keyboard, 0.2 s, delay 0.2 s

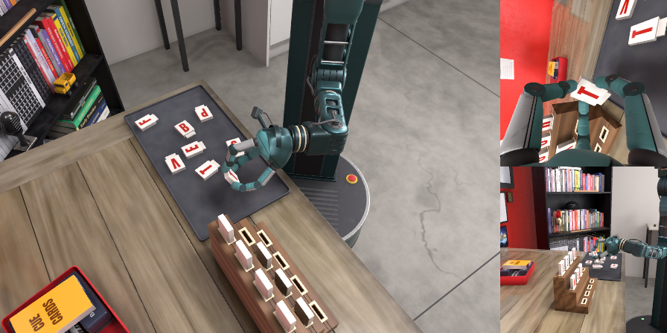R -51 710 525, -83 50 -26, 52 86 0, 35, tips 0 -20 149, 25 15 151, -25 14 151. Base. Camera 1587, -1 79 61, 100 1 0

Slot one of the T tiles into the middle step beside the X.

> d13 r9 s46 k1 q6 j10 x15 middle 0 1 0
